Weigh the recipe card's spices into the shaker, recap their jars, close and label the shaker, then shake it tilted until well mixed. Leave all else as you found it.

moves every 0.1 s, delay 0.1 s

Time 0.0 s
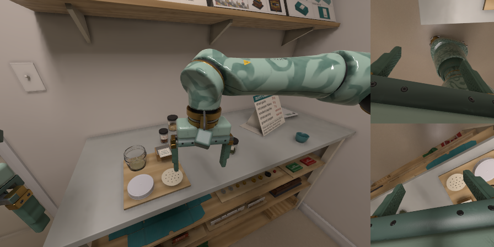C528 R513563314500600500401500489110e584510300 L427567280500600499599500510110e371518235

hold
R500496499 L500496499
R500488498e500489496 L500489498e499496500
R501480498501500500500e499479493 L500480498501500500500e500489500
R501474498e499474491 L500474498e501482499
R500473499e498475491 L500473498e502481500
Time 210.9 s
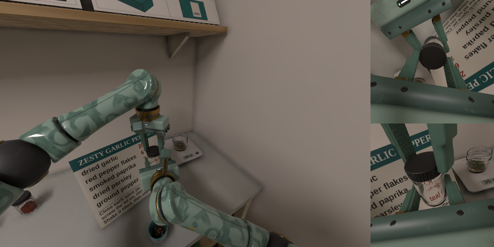C528 R475586348464522591593500537042e558605283 L479574343501600501408501538046e426544297

L500503497499522502500
L500503498499519501500
L500503498500515501500
L500502497500511502500
R500499499500500500500 L500499499500499500500
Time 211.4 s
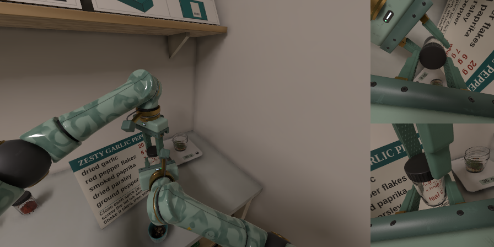C528 R475586348466523591594500535042e557605283 L479574343501600501422500562046e426544297

hold
hold
hold
hold
R501500499500501500536
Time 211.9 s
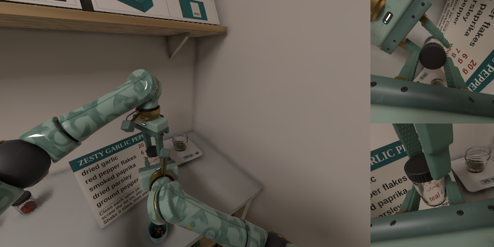C528 R475586348465523591593500536042e558605283 L479574343501600501421501562046e426544297

hold
L500499500500499500500
hold
R501499497
R505496486
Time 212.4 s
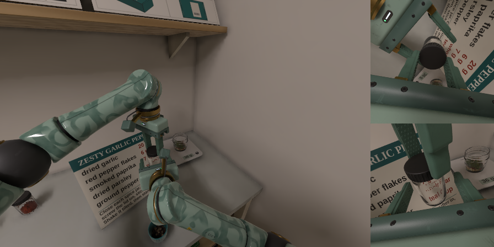C528 R475586347466523591594500535078e557605283 L479574343501600501420501560046e426544297

R510492475501500500500 L500497499500501500500
R516485470504499502500 L500489497500503500500
R520479472508498504500 L498481494500506500500e493480497
R522475483512497506500 L492479487500511500500
R521474494514497507500e531499499 L485482479500515500500e476484492
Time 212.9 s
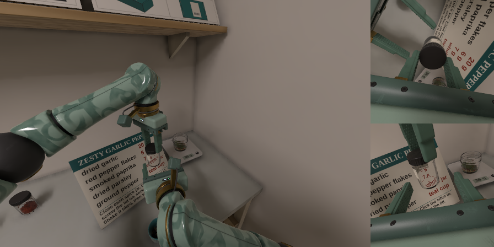C528 R483578335462512592593501538078e566609278 L477568340501600501426500568046e423538296

R519473500515496507500 L480487473500518500500e470488489
R519473501516496507500 L477491468499518500500e465487485
R520473500516496508500 L476494464499518500500e463490482
R520474500516496508500 L476496464499518500500e464491480
R520473500516496508500 L478498468499516501500e470492481
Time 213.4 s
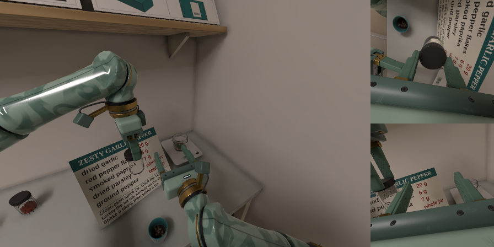C528 R493566335457484589590502544078e579607278 L467564325502600501449500586046e409533290

R520474500516496507500 L483499475499512501500e478495485
R521474500516496508500 L491499486499507500500
R520475500515496508500
R518478500514496507500
R514483499511497505500 L500500499
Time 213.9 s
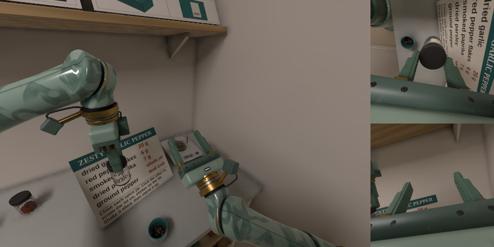C528 R503552335455455577586501551078e592604275 L461564317501600499462501593046e399532284

R508490499
R502496499502500501500
hold
hold
hold
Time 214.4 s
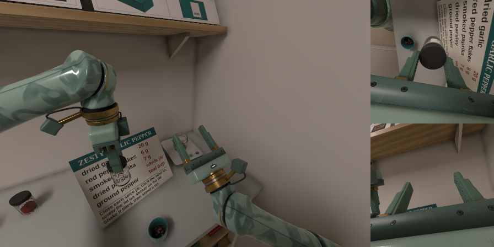C528 R506549335455448572585500553078e595603274 L461564317501600499462501593046e399532284

hold
B500501501
B500501503
B500501504
hold
B499501501
B499501501
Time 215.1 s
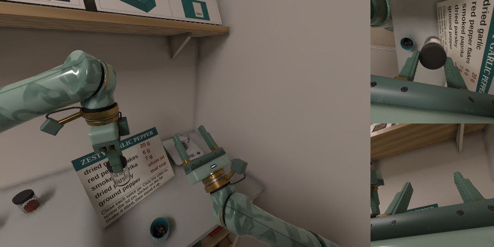C528 R506549335455448572585500553078e595603274 L461564317501600500462501593046e399532284

B500502503
B500502504
B499503505
B499503506
B499503507
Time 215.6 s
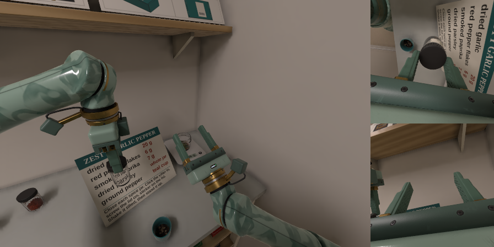C528 R506549335455448572585500553078e595603274 L461564317501600499462501593046e399532284

B499504509
L500499500 B499505510
B499505510
B499505511
B498506512
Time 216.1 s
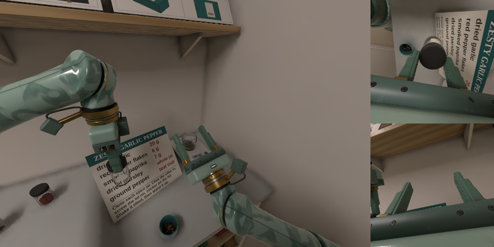C528 R506549335455448572585500553078e595603274 L461564317501600499462501593046e398532284

B498506512
R500499499 B498506513
B499507514
B499508515
B498508516
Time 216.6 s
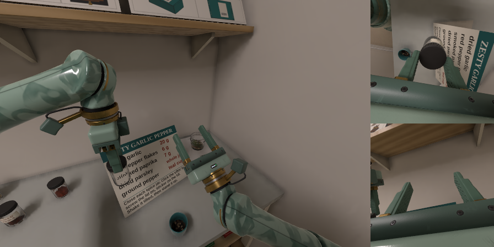C528 R506549335455448572585500553078e594603275 L460564317501600500462501593046e398532284

B497508516
B498508516
B498508517
B498508518
B498509518
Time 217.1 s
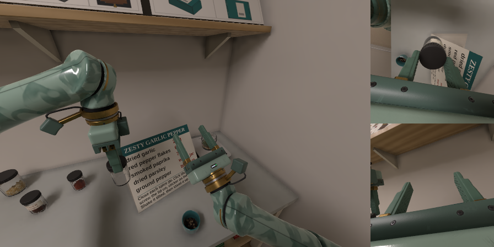C528 R506549335455448572585500553078e594603274 L460564317501600499462501593046e398532283

B498509518
B497509518
B497509518
B498509519
B498509519
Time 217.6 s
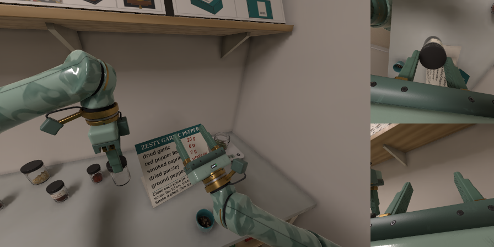C528 R506549335455448572585500553078e594603275 L460564317501600500462501593046e398532284

B497509519
B497509518
B498509518
B498509518
B498509518
